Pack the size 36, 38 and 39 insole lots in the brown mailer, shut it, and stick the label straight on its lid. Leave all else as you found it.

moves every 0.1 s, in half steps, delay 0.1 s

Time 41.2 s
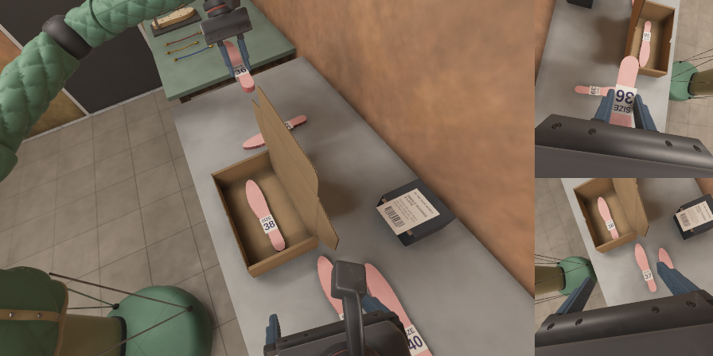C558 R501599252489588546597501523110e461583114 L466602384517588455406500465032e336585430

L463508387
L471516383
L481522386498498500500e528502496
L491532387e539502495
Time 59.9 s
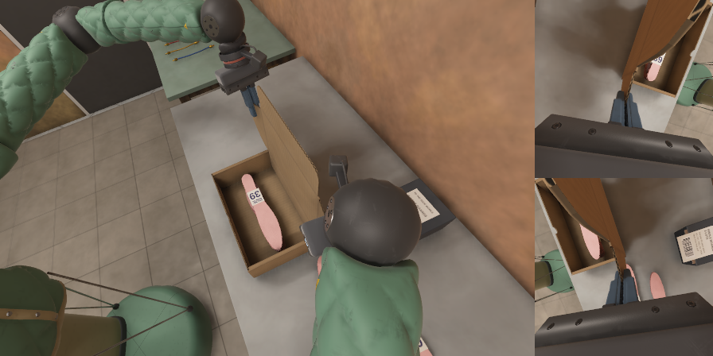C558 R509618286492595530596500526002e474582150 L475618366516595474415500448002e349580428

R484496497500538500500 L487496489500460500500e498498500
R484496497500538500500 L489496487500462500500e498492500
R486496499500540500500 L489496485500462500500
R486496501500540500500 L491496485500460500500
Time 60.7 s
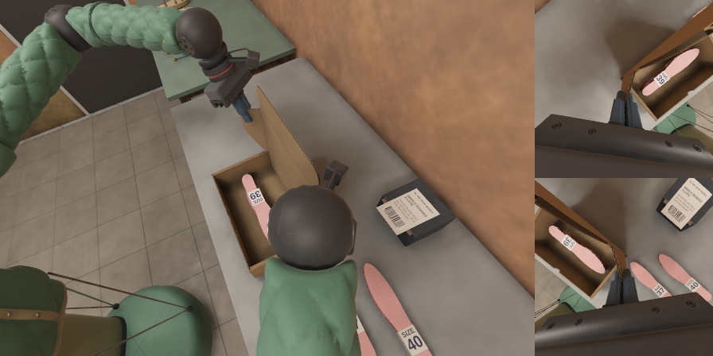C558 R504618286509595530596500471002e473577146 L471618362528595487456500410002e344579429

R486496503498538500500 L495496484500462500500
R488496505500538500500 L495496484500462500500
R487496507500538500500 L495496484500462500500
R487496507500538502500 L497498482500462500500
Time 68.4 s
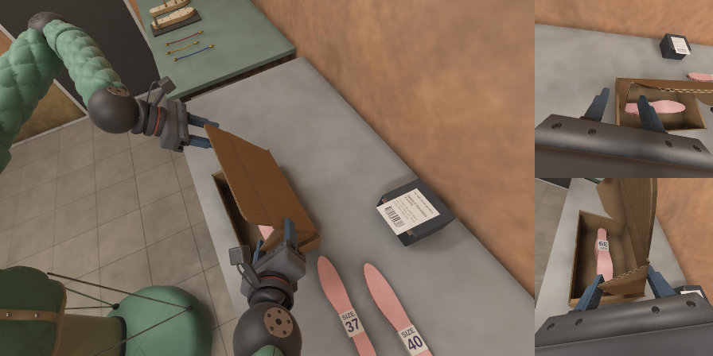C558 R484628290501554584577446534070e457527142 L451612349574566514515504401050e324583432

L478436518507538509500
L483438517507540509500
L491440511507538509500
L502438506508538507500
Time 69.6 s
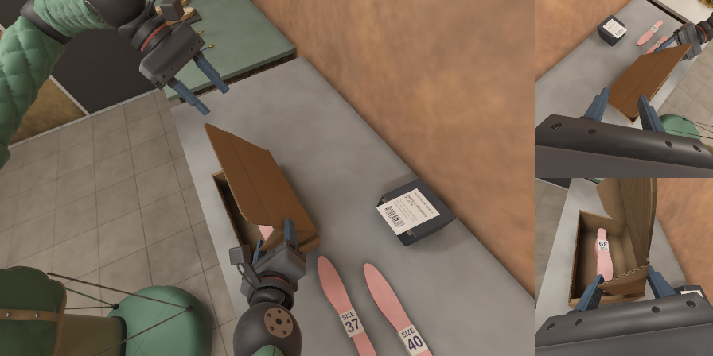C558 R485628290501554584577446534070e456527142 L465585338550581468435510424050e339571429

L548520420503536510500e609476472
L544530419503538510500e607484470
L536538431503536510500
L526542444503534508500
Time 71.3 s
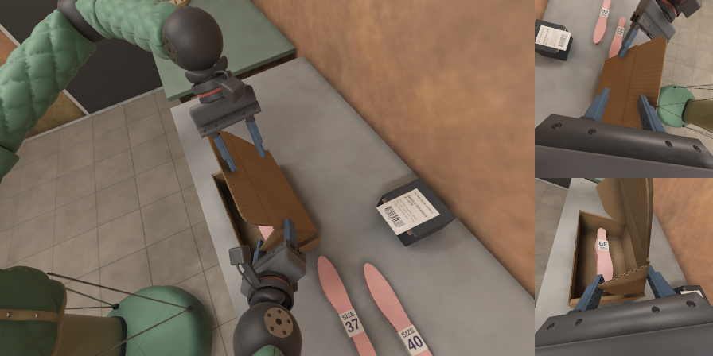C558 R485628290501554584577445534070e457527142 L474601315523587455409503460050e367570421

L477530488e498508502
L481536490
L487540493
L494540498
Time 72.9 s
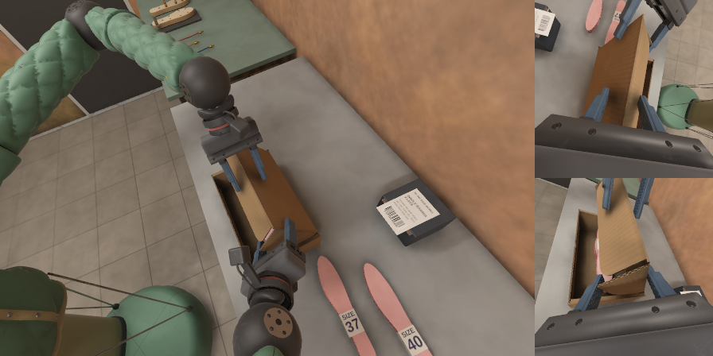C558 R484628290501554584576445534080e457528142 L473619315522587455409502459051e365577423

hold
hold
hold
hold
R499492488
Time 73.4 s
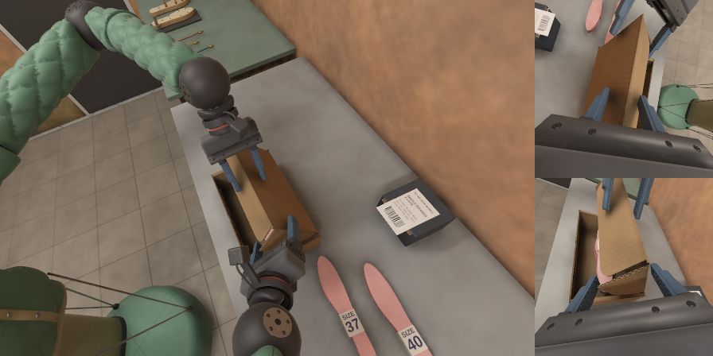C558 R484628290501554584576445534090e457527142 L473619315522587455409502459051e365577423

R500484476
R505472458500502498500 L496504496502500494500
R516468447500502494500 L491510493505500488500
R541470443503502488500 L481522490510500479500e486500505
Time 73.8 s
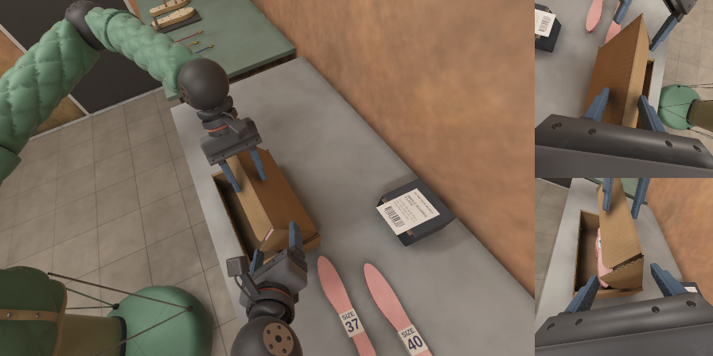C558 R486624283503554584576444533090e452523136 L472620314525586456409506460051e364577423

R564482451505502486460 L475530488514498471500e479506508
R589496467505502482500 L473538488517498467500e479514508
R602508482506502478500 L473540488517500465500
R603520496506504478500 L477544490517500465500
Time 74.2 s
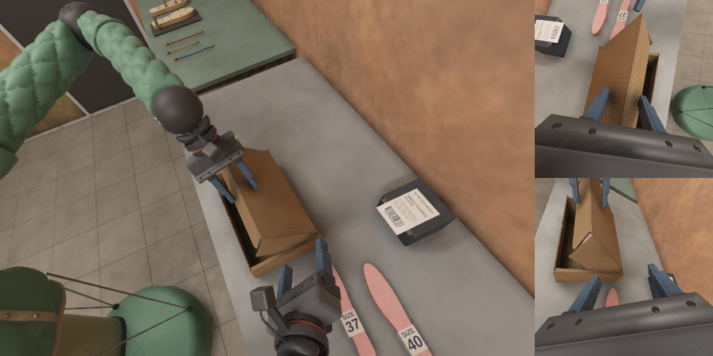C558 R503622276510550586568433530060e453529130 L467627312545582465413531461051e358579425

R604528502506504478500 L477546490517500463500
R599532512506504478500 L481546490517500465500
R599536518506504480500 L481544490514500469500
R592536523505506484500 L485534491
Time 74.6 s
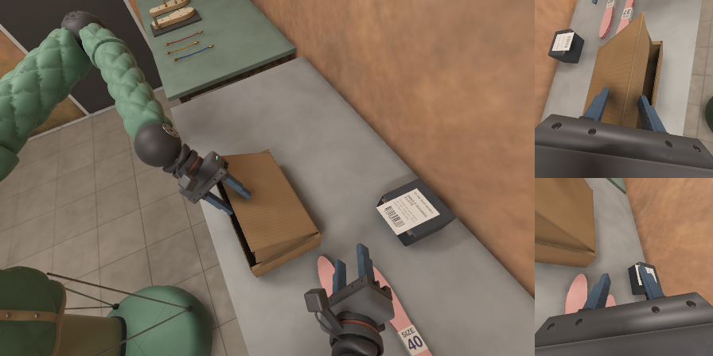C558 R525630278519544588558423526050e461545131 L463636310564572474424555466052e355585427

R592538529505506484500 L487528493502502498500
R584536535505504486500 L489518493495502516500e512492497
R569532538505504488500e536570557 L491510493488500529500
R548522532505504490500e526554548 L492506493485498535500
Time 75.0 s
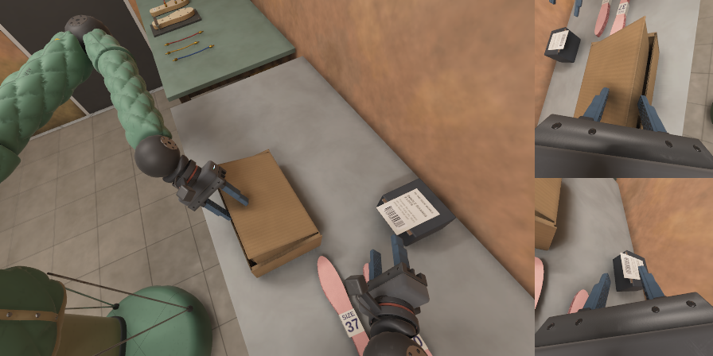C558 R541637284525540588552418523050e467557137 L461641310561574472421551465052e355586427

R528514524503502492500e519542538 L494508496483500537500
R511504513 L494508496483500539500
L496510496483500539500
R498498498 L496510496485500537500
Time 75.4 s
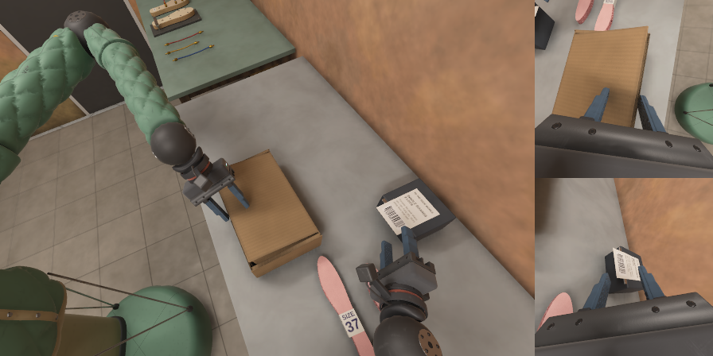C558 R547640289528538588549415521050e470565142 L460643309540584463412525460050e357583426

L496510498485500537500
L498512498485500535500
L500514498485500533500
L500510498490500525500
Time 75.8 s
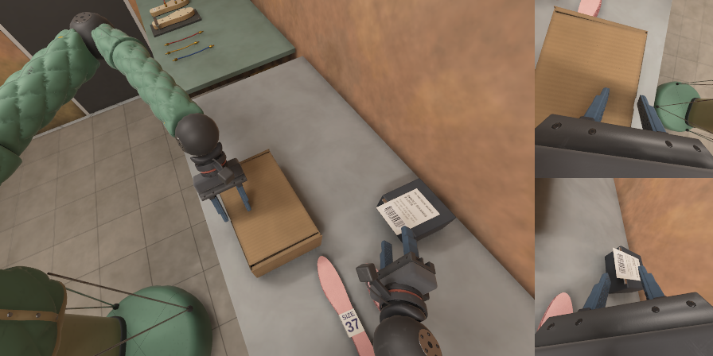C558 R547640289528538588549415521050e470565142 L459645309518587453409497459050e361584425

L498506498493500515500e525504490
L498502498497500508500
L498504498
L498504498500500502500
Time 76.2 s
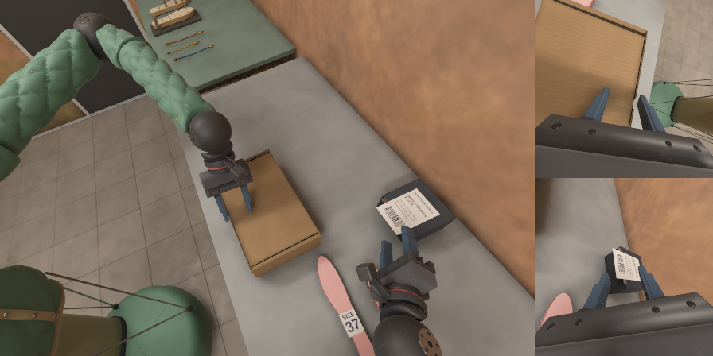C558 R547640289528538588549415521050e471565142 L460646309510586450409487460050e364584424

hold
hold
R500500506
R505504516
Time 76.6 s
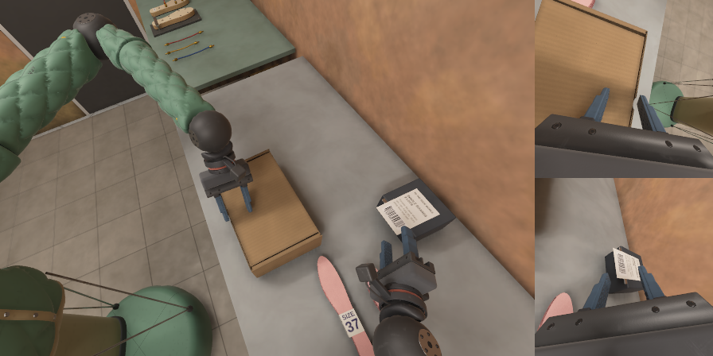C558 R547640289528538588549415521050e471565143 L460646309510586449409487460050e363585424

R510510531
R515516543
R514518545
R513516543
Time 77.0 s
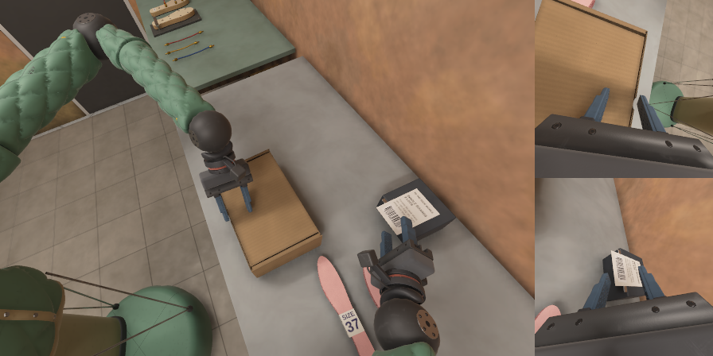C558 R550643297527538588549415521050e473567149 L460646309510586449409487460050e363585424

R508508527
R503504516
R502500504
hold
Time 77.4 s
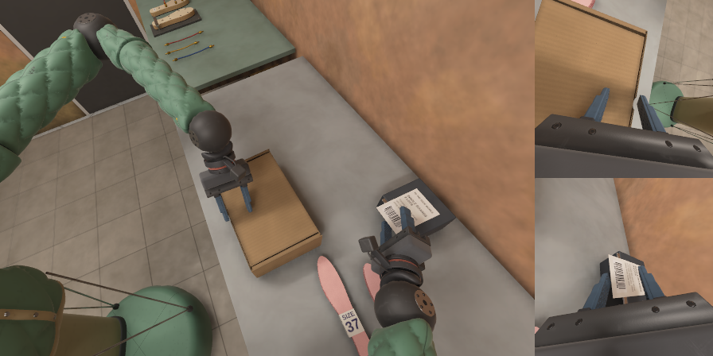C558 R551646302528538588549415521050e474570156 L460646309510586449409487460050e364585424

hold
R498498498500500500460
R498498498500500500460
R498496498500500500460
R496496498500500500460
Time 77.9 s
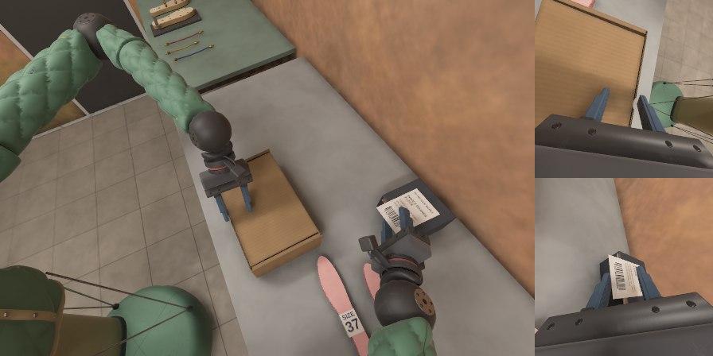C558 R551646302528538588549415521033e474570156 L460646309510586449409487460050e364585424

R498498498500500500478
R498498498
hold
hold
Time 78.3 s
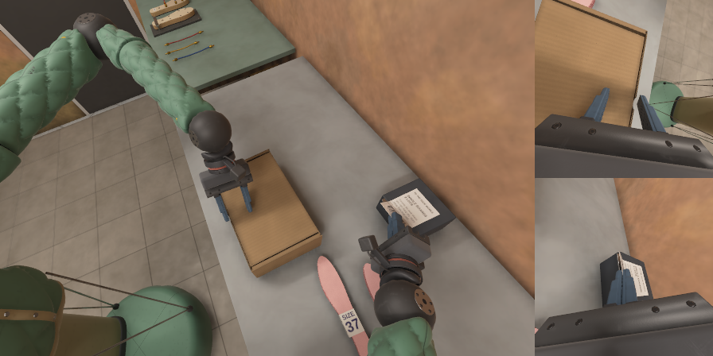C558 R551646302527538588549415521000e474570157 L460646309510586449409487460050e364585424

hold
hold
R498490498 L498498498
R498482496 L498490500502500502460
R497464492 L503478510502500500460
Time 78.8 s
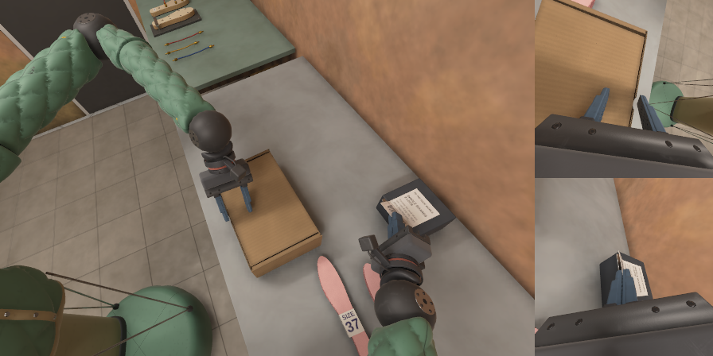C558 R551644302527538588549415521000e474568156 L460646309510586450409486460050e364584424

R493450487 L510468525502500496460
R485432489 L519466544503500492471
R472430494 L525472560505500490500
R454436500 L532478573505500490500
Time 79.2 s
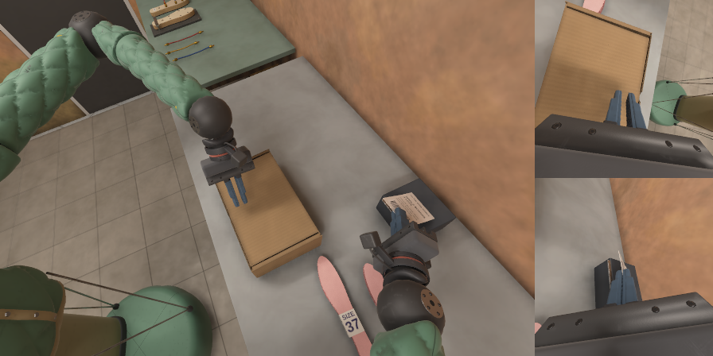C558 R549634301528538588549415521000e473561154 L463640316513586451409490460010e361583425

R431448509 L536480577505498488500e479498506
R410466517 L534482573505498488500e486496503
R400478520 L529482564505500490500
R394488520500498500500 L522486548505500492500
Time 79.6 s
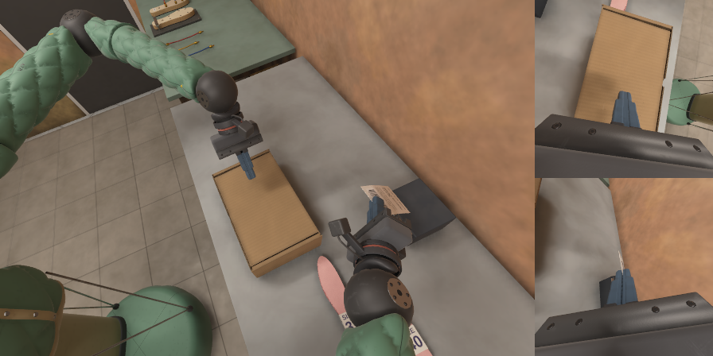C558 R534625304528538588549415521000e470555148 L470637332520586454409499459000e354583427

R394488524 L514488531
R390494523 L507494515502500498500
R390496521500498500500
R390498519
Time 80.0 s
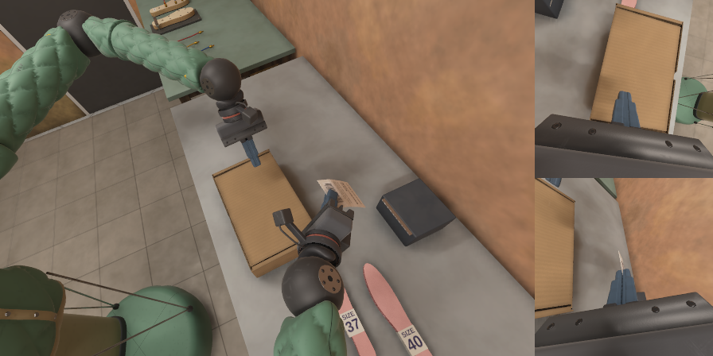C558 R512624308527538588549415522000e470565141 L473635338522587455409502459000e352583428

R390500519e510562505
R392504518502498500500e509562511
R392506518
R400510518502498500500e509586517
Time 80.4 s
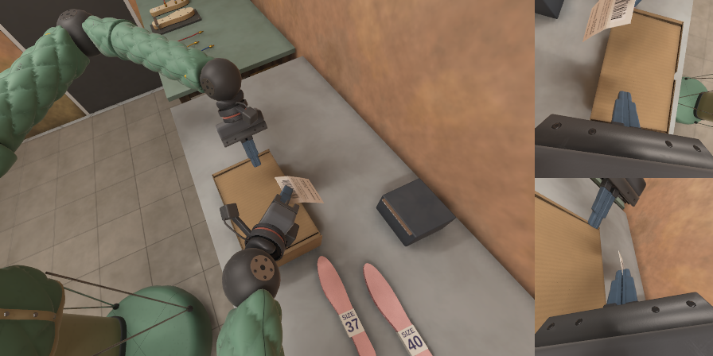C558 R487625313527538589549415522000e472581140 L473635338522587455409502459000e352582428

R406508517
R429506512
R453502508
R476500504
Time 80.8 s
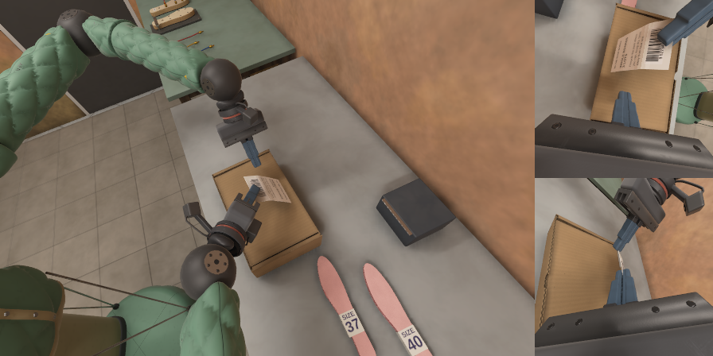C558 R473626316526538589548415522000e473592142 L473635338522587455409502459000e352582427

hold
hold
hold
hold
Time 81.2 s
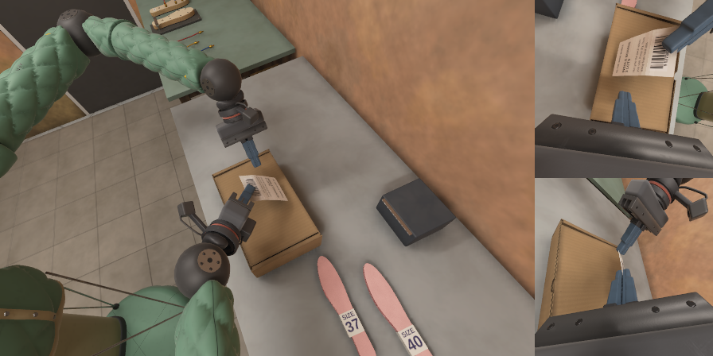C558 R471627316526538589548415522000e473594143 L473635338522587455409502459000e352582427

R496504496
R492514495 L498496496
R487526493e498544498 L503500488
R483534491e494566496 L510502477
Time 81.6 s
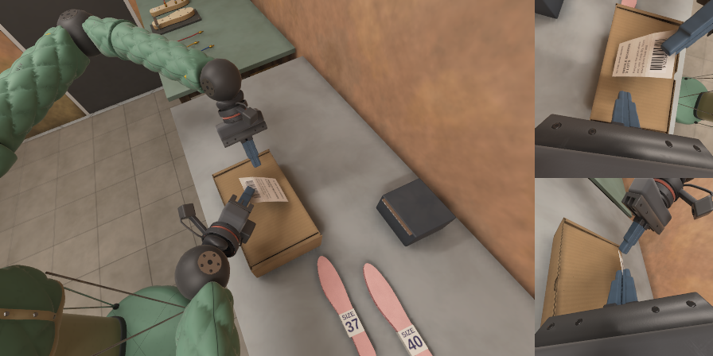C558 R470629316526538589548415522000e473596143 L473635338522587455409502459000e352582427

R481540488e491574493 L519508459
R481538488e488572495 L528510444
R483536491e486576497 L531516436
R485536493e488564497 L533518438
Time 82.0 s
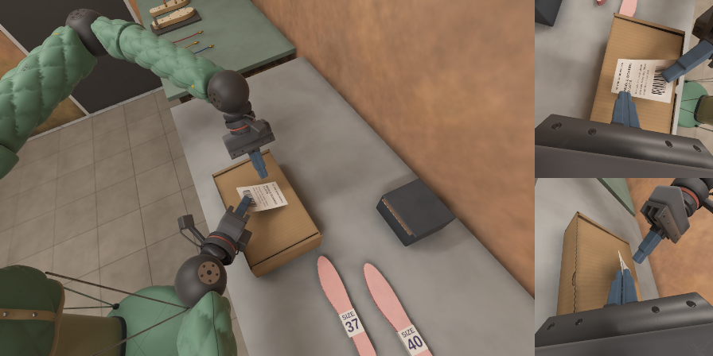C558 R466639314526538589549415522000e470614140 L479639327522587455409502459000e363582424

R488524495e490546499 L526522450
R492516497e492536501 L517528465
Re496520502 L508528481
L501526492
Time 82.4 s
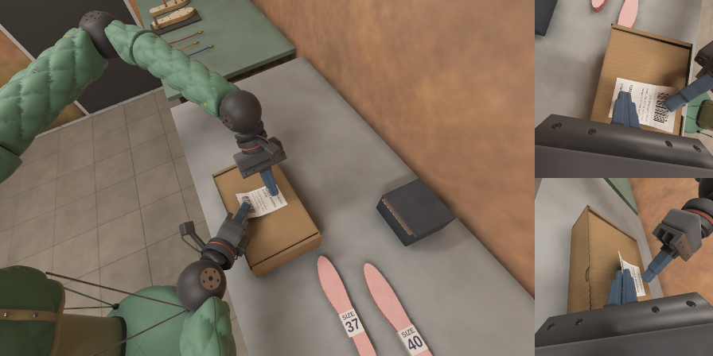C558 R465643313526538589548415522000e468621140 L483645320522587455409502459000e371584421

L498516498
L498510498
hold
R498498498500498500512
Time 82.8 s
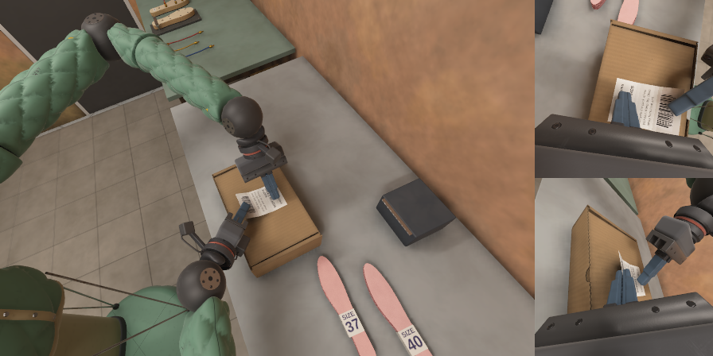C558 R465643313526537589548415522000e468621140 L483646320522586455409502459000e371584421

hold
hold
hold
hold
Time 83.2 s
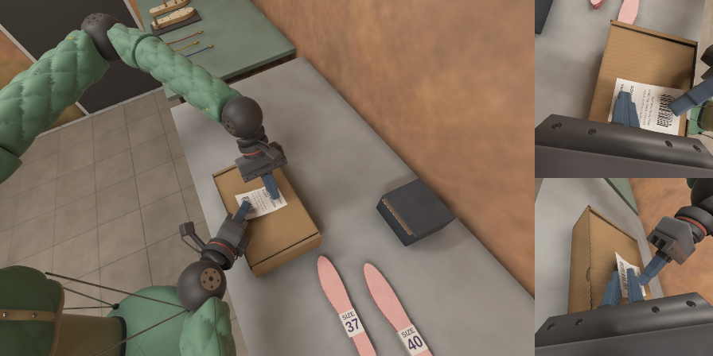C558 R465643313525538589548415522012e468621140 L483646320522586455409502459000e371584421

hold
hold
R497494490
R493490481
R491480467
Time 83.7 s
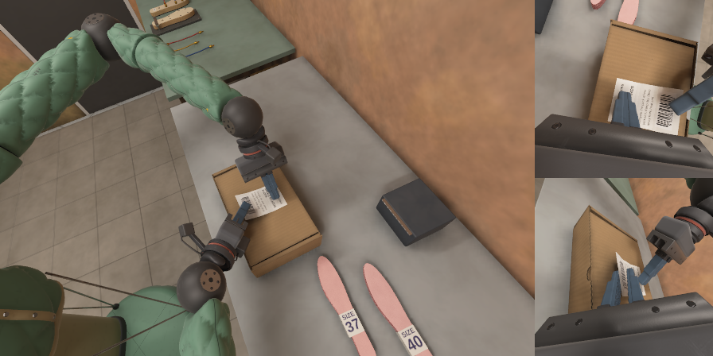C558 R464642312525538589548415522012e468620138 L483646320522586455409502459000e371584421

R490472455500500500540
R493460441500500500540 L496502496
R497450432500500500540 L494496496502500500528
R506444422500500500539e480438422 L483486491
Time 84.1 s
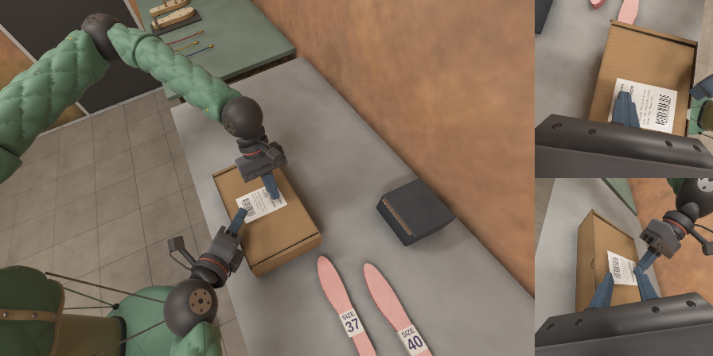C558 R463635300525538589548415522056e465614127 L483646320522587455409502459000e371584421

R515442417e474428418 L471478484500500500500
R518444419e470430419 L458478479
R518450425e468438425 L448490476498500502500
R514466445e476450450 L453504480
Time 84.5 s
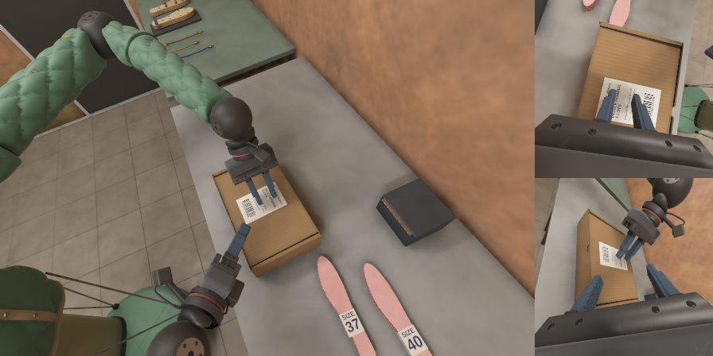C558 R467624284525538589548415522077e459601110 L475643316522587455409502459028e367583423

R511478463e483464465 L463514483498500504500
R505490482e493484489 L479518490
Re498496496 L490514495
L496514498502500500500
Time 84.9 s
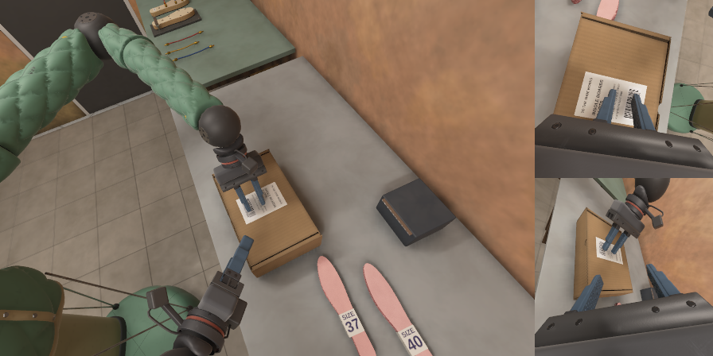C558 R469621280525538589548415522077e456596105 L470647314521586454409500459028e366584423

L496508498502500498500
L496508496502500496500
L496508496502500494500
L496508496504500494500
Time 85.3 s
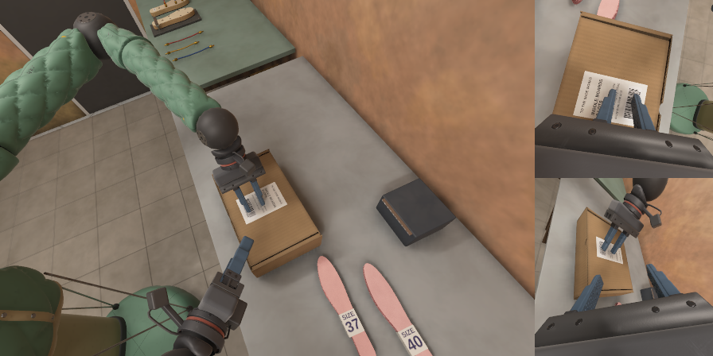C558 R469621280525538589548415522077e456596105 L470647314524586455409504459028e365584424

L498508498504500496500
L498508498502500498500
hold
hold
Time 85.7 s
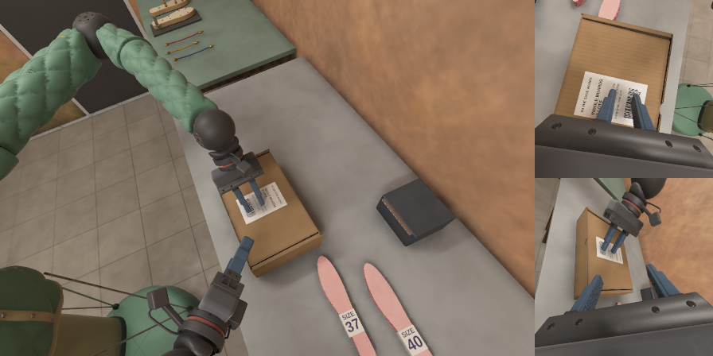C558 R469621279525538589548415522077e456596105 L470647314526586456409506459028e364584424

L498502498
L496492500502500500540
L491474511502500500540
L484454525502500498540
L476442544500500498521
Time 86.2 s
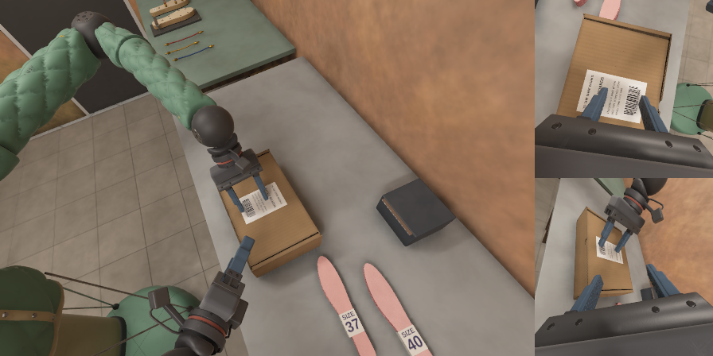C558 R469621280525538589548415522077e456596105 L469644316526586457409506458067e363584424

L469440560
L464438569
L464438573
L466442572
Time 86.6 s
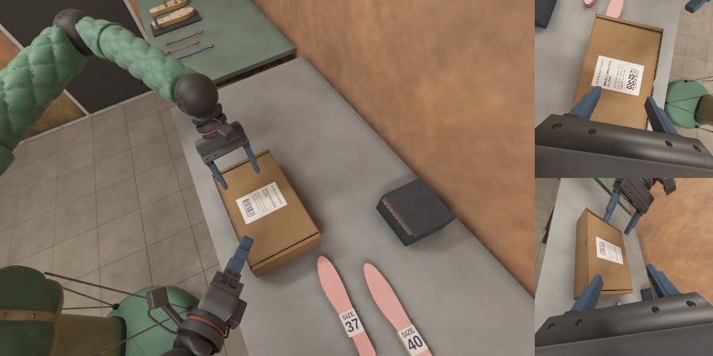C558 R469621280525538589548415522077e456596105 L463631329526586457409507458077e350582428

L469450560e449492508
L476460546
L486474527
L493486513
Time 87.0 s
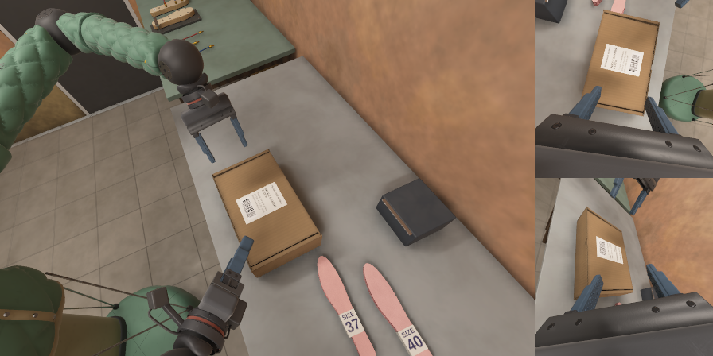C558 R469621280525538589548415522077e456597105 L457622341526586456409507459077e336581430

hold
hold
hold
hold
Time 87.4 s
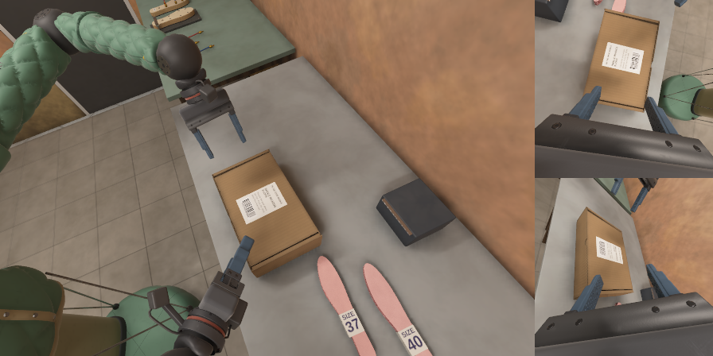C558 R469621280525538589548415522077e456596105 L457622342526586457409507459077e334581431

hold
hold
hold
hold
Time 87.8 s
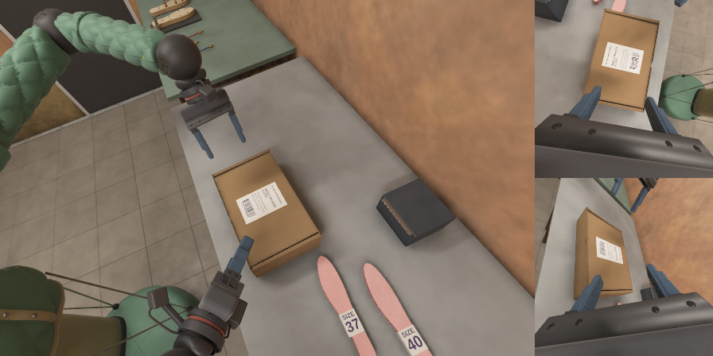C558 R469621280525538589548415522077e456596105 L457622342526586457409507459077e334581431

hold
hold
hold
hold
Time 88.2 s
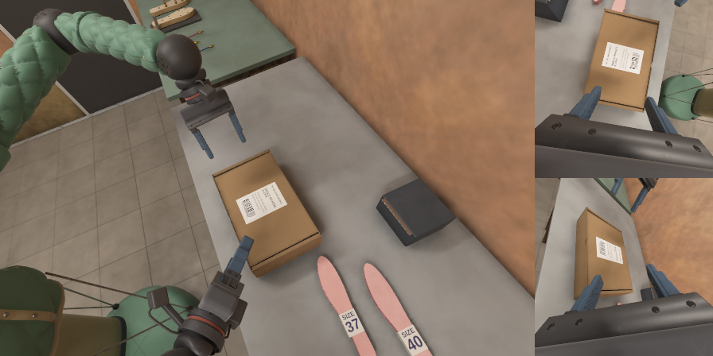C558 R469621280525538589548415522077e456596105 L457622342526586457409507459077e334581431

done
